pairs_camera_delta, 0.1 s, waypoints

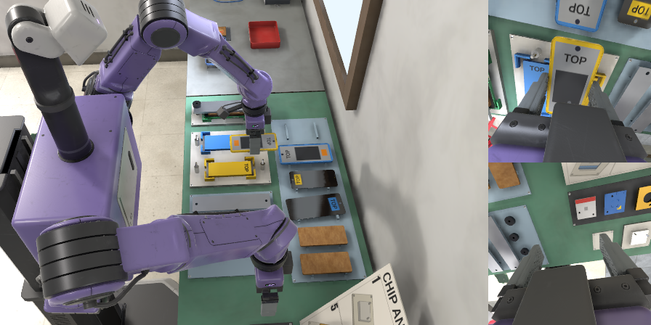R 44 253 941, 0 65 76, 6 76 -65, 94. L 28 -63 1341, 1 66 75, 6 75 -65, 67. Base. Camera 1879, 0 -66 -76

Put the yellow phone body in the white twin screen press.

R: position x=+0 y=+0 z=+0 rotation rx=+0.1 ry=+0.1 rz=-0.1 | L: position x=-66 y=+51 z=-8 rotation rx=+0.1 ry=-0.5 rz=-0.1 grip=-9 | base forward=+0 left=+0 turn_left=+0.0
